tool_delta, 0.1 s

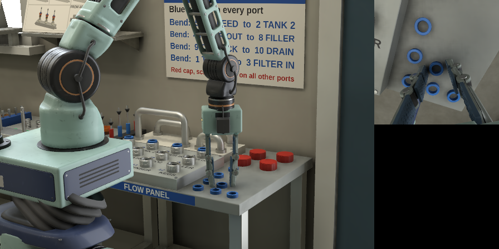R 75 502 1493, 0 100 0, 100 0 4, 39. Base. Camera 527, -1 24 97, 100 2 0

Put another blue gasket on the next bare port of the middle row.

R500500500500500500461
